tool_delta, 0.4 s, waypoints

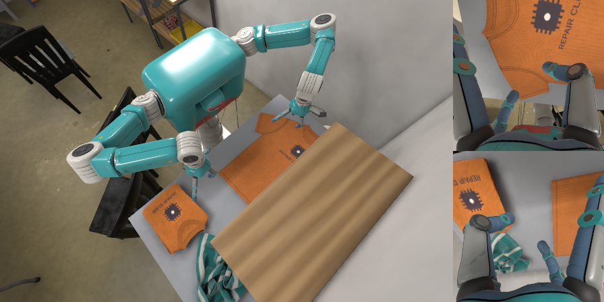R -136 730 254, -1 100 -1, 97 1 -22, 48, tips 0 -33 123, 94 0 110, 0 28 122, -94 0 110. L 242 795 513, 0 100 0, 11 0 -99, 50, tips 0 34 123, 97 0 108, 0 -29 122, -97 0 108. Base. Camera 949, -6 90 42, 100 7 0

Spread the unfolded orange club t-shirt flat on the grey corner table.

R502503504501500552502t500501500i501500499m500504501r499500499 L540459517500500447501t500498501i500500500m500497500r500500500 B500500500
